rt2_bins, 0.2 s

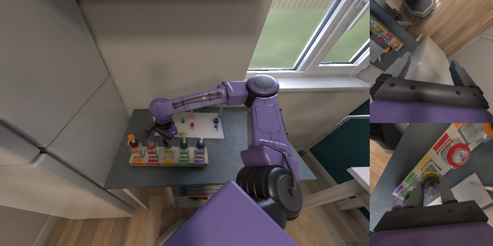R 440 -196 159, 1 0 -100, 96 28 1, 38. L 380 250 533, 0 0 -100, 0 100 0, 94. Base. Head -38 46. Camera 114 -49 653, 55 -43 -72, -61 -79 0

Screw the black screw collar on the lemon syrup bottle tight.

0 129 128 128 127 129 128 112 128 128 128 128 128 128 0 128 128 128 128 128
